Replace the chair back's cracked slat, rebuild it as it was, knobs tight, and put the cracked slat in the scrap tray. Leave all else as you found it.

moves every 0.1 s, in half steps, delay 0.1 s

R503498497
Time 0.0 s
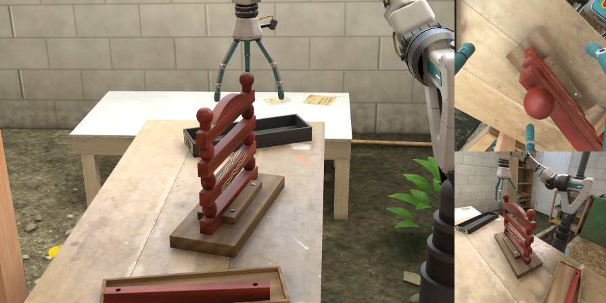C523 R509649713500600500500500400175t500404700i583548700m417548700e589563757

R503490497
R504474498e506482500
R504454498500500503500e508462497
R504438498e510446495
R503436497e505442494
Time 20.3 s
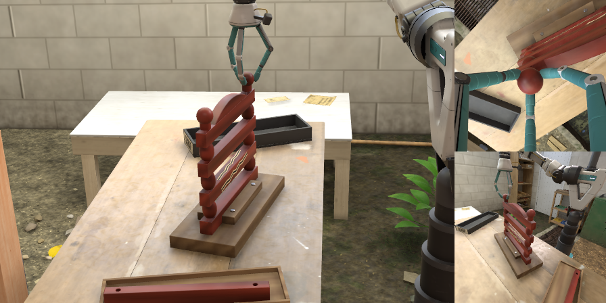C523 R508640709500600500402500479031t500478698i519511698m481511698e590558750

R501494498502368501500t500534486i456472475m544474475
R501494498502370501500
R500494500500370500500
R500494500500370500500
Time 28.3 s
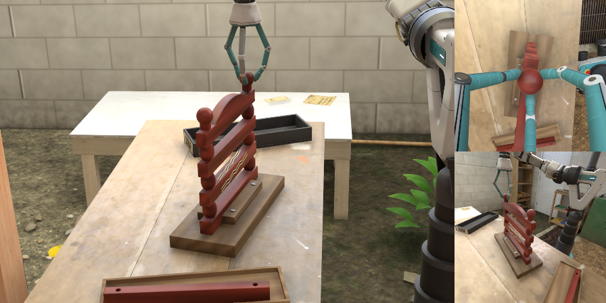C523 R508639709500600500580500440030t500479698i517512699m481511699e589567753

R501494498500378500500t500528490i465478483m537479483
R501494498500414500500t500510497i488492496m513492496
R501496498500454500500t500499500i501500500m500501500
Rt500499500i501501500m499501500
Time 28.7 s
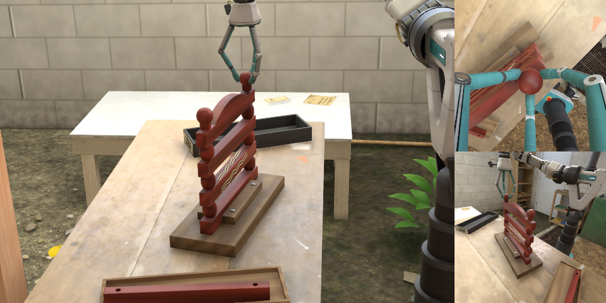C523 R508639709500600500600500502030t500479698i517512699m480511699e588569754

R503496497t500499500i502500500m500501500
Rt500498500i502500500m500501500
Rt500494500i506503500m496503500
Rt500490501i508504500m492505500
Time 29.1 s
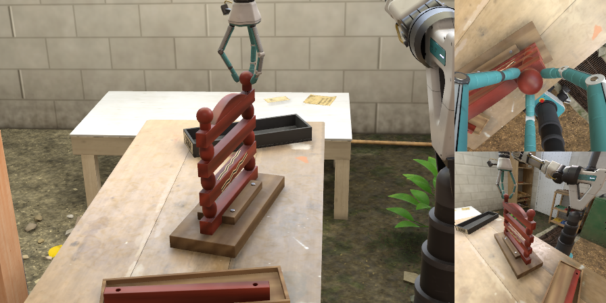C523 R508639709500600500599500514036t500476698i520513699m478513700e588569754

Rt500493501i507503500m494504500
Ri504501500m497502500
R503498497502508501500
R503498497502544501500i501500500
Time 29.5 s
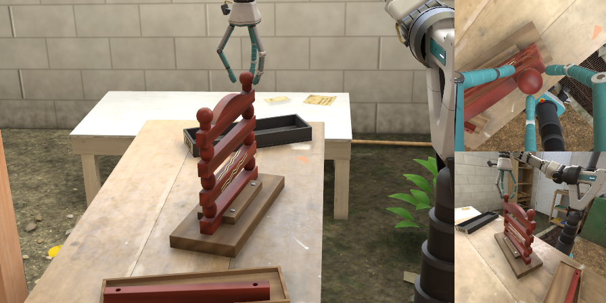C523 R508639709500600500599500514053t500467699i528517699m471517700e588569754

R503496497500586500500e503504503
R503496497500614500500
R501498498500626500500
R501498498500628500500
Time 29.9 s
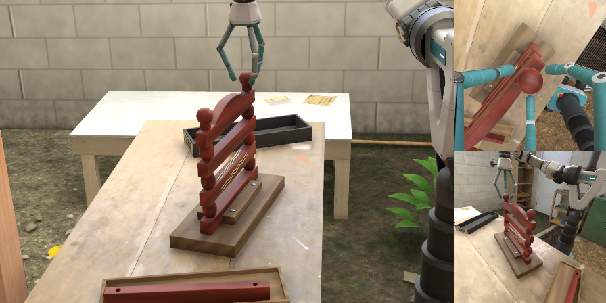C523 R508639709500600500596500473054t500467699i529517699m471517700e588568754

R503496497500630500500
R503496497500628500500e504492498
R503496497500628500500
R503498497500628500500
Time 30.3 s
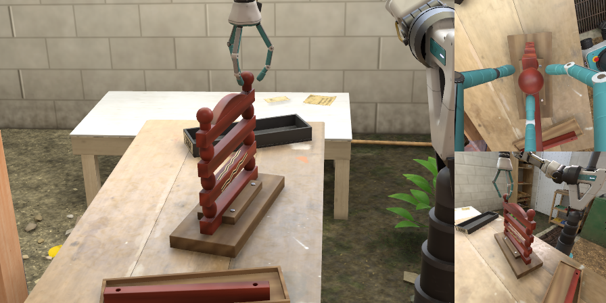C523 R508639709500600500549500413054t500467699i529517699m471517700e589566753

R501498498500630500500e504492498
R501498498500630500500
R501496498500630500500
R503496497500628500500
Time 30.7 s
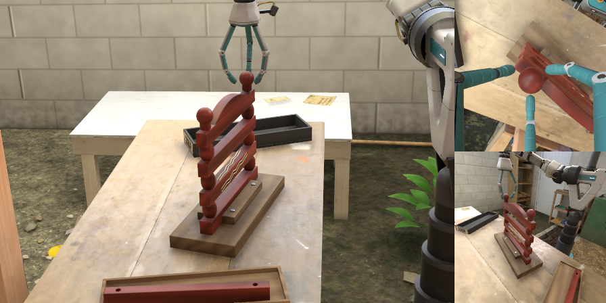C523 R508639709500600500472500404054t500467699i529517699m471517700e589563752

R503496497500628500500e505488497
R503498497500628500500
R501498498500630500500
R503498500500630500500
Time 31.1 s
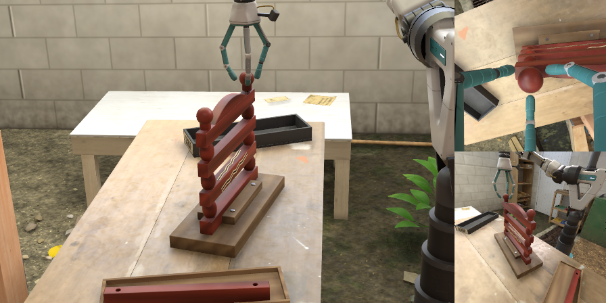C523 R508639709500600500417500444054t500467699i529517699m471517700e590560750

R503496497500630500500
R503496497500628500500e506478490
R503496497500628500500
R503498497500628500500
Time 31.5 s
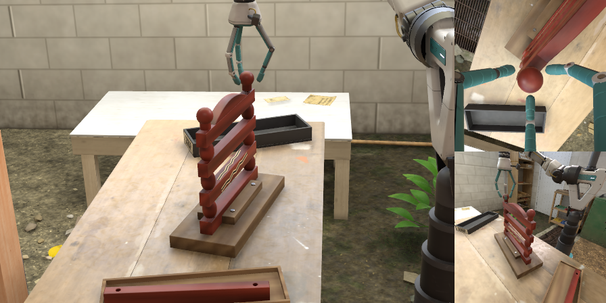C523 R508639709500600500404500529054t500467699i529517699m471517700e591554748

R503498497500630500500
R501496498502630501500
R501496498500630500500e504468480
R501496498500628500500
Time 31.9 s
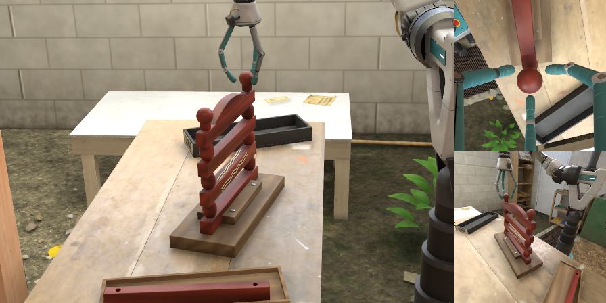C523 R508639709500600500445500584054t500467699i529517699m471517700e591548744

R504498498500622500500t500502500i498499500m503498500
R503498497502586501500t500508500i493496500m508495500
R503496497502546501500t500512500i490494500m511494500
Rt500512500i490494500m511494500
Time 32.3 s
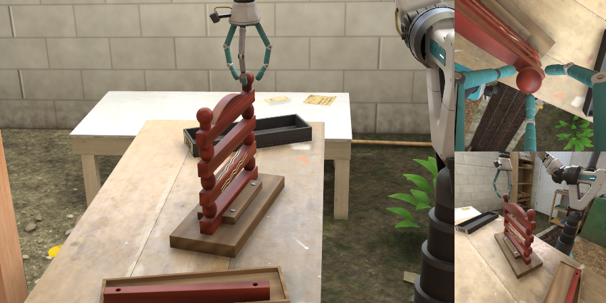C523 R508639709500600500524500597047t500470699i526515699m474515700e592541739

Rt500503499i496498499m504497498
Rt500516494i481489492m521487491
Rt500531487i464479482m538478480
Rt500539483i456474475m547473474
